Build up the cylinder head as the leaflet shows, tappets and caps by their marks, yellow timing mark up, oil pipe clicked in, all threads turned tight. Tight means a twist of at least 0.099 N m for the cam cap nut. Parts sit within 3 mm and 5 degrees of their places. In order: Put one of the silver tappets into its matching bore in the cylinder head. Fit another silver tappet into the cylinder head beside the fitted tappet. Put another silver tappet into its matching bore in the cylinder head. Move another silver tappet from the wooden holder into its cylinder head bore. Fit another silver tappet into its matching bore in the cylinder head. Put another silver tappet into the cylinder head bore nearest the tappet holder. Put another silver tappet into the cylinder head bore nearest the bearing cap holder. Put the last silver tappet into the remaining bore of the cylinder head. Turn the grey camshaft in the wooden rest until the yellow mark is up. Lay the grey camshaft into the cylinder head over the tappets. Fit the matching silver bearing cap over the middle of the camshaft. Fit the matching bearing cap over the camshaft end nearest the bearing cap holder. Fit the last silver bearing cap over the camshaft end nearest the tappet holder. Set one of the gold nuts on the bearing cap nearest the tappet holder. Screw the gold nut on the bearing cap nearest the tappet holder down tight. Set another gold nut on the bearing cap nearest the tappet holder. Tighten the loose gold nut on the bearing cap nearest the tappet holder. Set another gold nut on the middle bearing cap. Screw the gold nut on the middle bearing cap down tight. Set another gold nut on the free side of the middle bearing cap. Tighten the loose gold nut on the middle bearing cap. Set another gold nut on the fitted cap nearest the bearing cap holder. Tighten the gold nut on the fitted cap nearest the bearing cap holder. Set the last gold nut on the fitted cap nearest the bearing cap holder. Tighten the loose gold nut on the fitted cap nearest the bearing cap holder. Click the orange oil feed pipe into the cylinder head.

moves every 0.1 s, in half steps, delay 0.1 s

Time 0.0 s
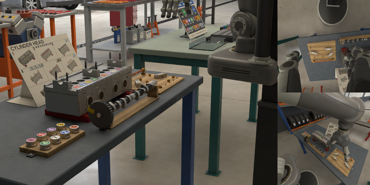C517 R546560772500600500440500420152t500408676i530590678m500590678r470590678e599467692

hold
B500500502
B500500509
B500500518
B500500527
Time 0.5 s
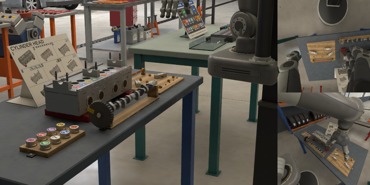C517 R544560770500600500442500419152t500408676i530590678m500590678r470590678e598467691

R498500498 B500500535
B500500543
B500500550
B500500556
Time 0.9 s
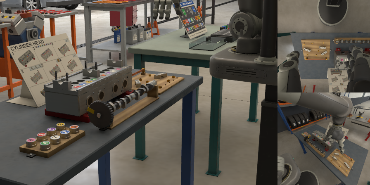C517 R533560761500600500451500413152t500408676i530590678m500590678r470590678e597467689

B500500562
B500500567
R498500498 B500500572
B500500575
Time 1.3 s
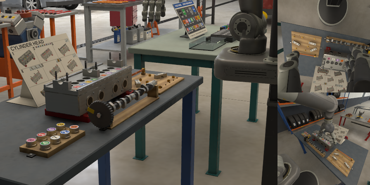C517 R515560739500600500472500404152t500408676i530590678m500590678r470590678e593467683

B500500578
B500500579
B500500580
B500500579
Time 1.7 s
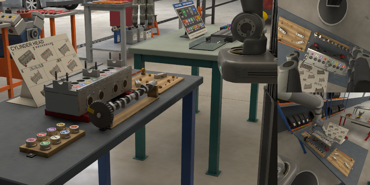C517 R503560715500600500493500400152t500408676i530590678m500590678r470590678e591467678

B500500578
B500500576
B500500573
B500500568
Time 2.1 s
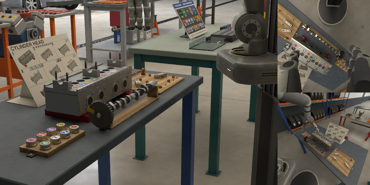C517 R495560686500600500517500402152t500408676i530590678m500590678r470590678e590467671

B500500563
B500500558
R500500502 B500500552
B500500544
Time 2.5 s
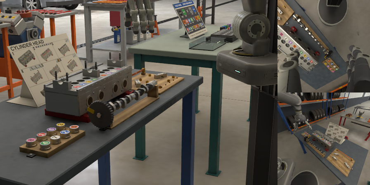C517 R495560662500600500536500407152t500408676i530590678m500590678r470590678e591467665

B500500536
R500500502 B500500528
B500500519
R500500502 B500500511
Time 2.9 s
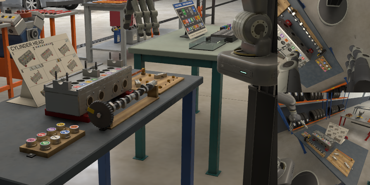C517 R496560649500600500546500411152t500408676i530590678m500590678r470590678e591467662

B503500504
R500500502 B513500500
R498500500 B529500499
B542500500
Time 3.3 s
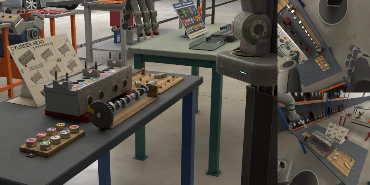C517 R494560647500600500547500412152t500408676i530590678m500590678r470590678e590467661

B548500500
B548500500
B540500500
B526500500
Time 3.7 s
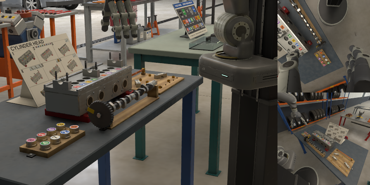C517 R475560636500600500547500412152t500408676i530590678m500590678r470590678e572467651

B510500499
B501500491
B499500478
R498500502 B499500463
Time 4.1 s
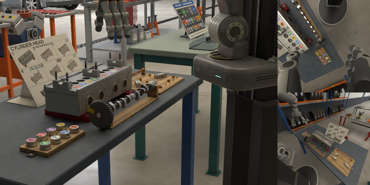C517 R471560637500600500545500411152t500408676i530590678m500590678r470590678e566467648

R496502502 B500500451
B500500441
R502500502 B500500434
R500500502 B500500430
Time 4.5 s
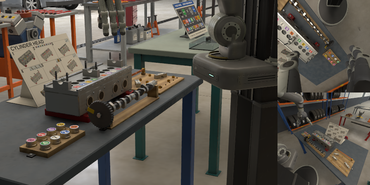C517 R469560657500600500530500405152t500408676i530590678m500590678r470590678e565467652

B500500429
B500500432
B500500437
B500500445
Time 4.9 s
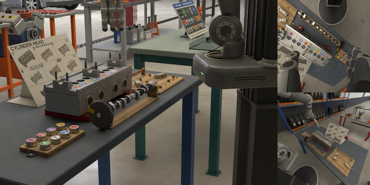C517 R472560684500600500509500400152t500408676i530590678m500590678r470590678e564467659

R500500498 B500500455
B500500469
B500500483
R498500496
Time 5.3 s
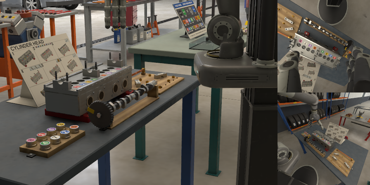C517 R476560699500600500497500400152t500408676i530590678m500590678r470590678e565467663

hold
hold
hold
hold
Ri500502499r500502499
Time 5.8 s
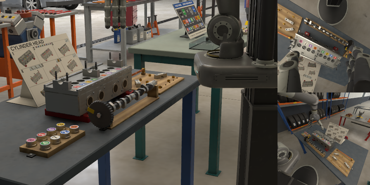C517 R476560699500600500496500400152t500408676i530590678m500590678r470590678e565467663

Ri500510495r500510495
Ri500520490r500520490
Ri500523487r500523487
Ri500525484r500525484
Ri500516489r500516489
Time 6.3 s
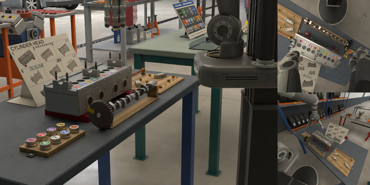C517 R476560699500600500496500400152t500408676i530607670m500590678r470607670e565467663

Ri500511491r500511491
hold
hold
R488510479500512500500t500508500i500502498m500493500r500502498
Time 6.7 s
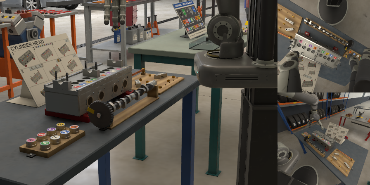C517 R476560699500600500496500400152t500407676i530622659m500590678r470622659e565467663

R473522455500526500500t500512500m500488500
R457534431498540500500t500511500m500489500
R449542416498552502500t500509499m500490499
R444546407500556502500t500508499m500490499
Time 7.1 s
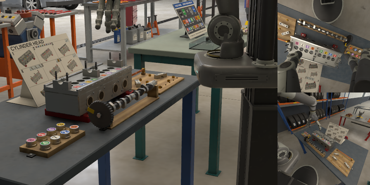C517 R470564689500600499477499403138t500418676i530621660m500579679r470621660e561468663

R441548401498558502500t500507500m500489500
R439548399498558502500t500507500m500488500
R441548401498560502500t500507500m500488500
R441548399498560504500t500507500m500488500
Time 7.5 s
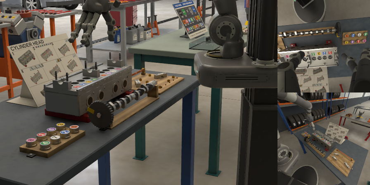C517 R457575668500600499437499422118t500426676i530621660m500567678r470621660e549471661

R441548399500558504500t500508500m500488500
R441550399500558504500t500508499m500488500
R439550401498558504500t500509500m500488500
R439548401498558504500t500509500m500488500
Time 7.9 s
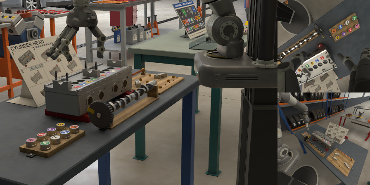C517 R443588643498600499407498464092t500435676i530621660m500550678r470621660e531479652

R439548401500560504500t500510500m500488500
R441548401500560504500t500510500m500488500
R441548401500558504500t500510500m500495500
R442546405500556504500t500511500m500495500
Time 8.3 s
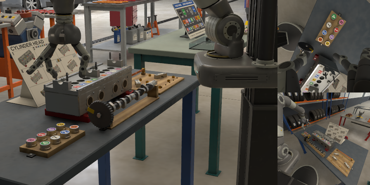C517 R431597623497600501400497504071t500444676i530621660m500538678r470621660e521487642

R447542414500550504500t500511500
R459532435500538504500t500512500
R473520457500526504500t500512500
R486508480500514504500t500508498i500502498m500486496r500502498
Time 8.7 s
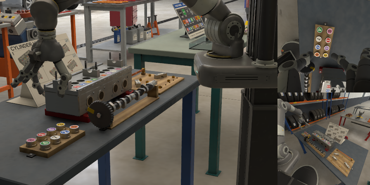C517 R420607605497600502409496541055t500456676i530621660m500534678r470621660e510501629

Rt500503500i500503497m500499500r500503497
Rt500508498i500503498m500490497r500502498
Rt500502501i500505496m500507502r500505496
hold
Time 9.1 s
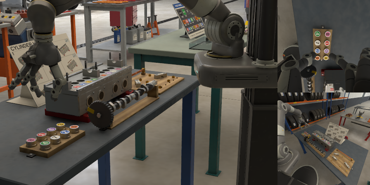C517 R418608602495600503412495546041t500464675i530621660m500528677r470620661e509503627

Ri500502498m500507502
Rt500499500
hold
R500500502i500503497
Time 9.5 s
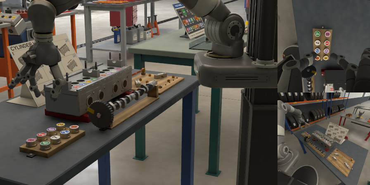C517 R418608602495600503412494546045t500465676i530623659m500533678r470625656e509503627

Ri500503497
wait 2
R509520507500510500500
R519544514500522500500
R528570519500534500500r500499500
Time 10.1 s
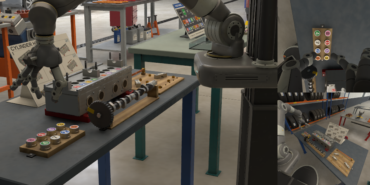C517 R420612604495600503416495553045t500465676i530622659m500533678r470625656e510503627

R538586524500542500500
R540592525500544500500
R538584524500542500500
R528564519500534500500r500501500
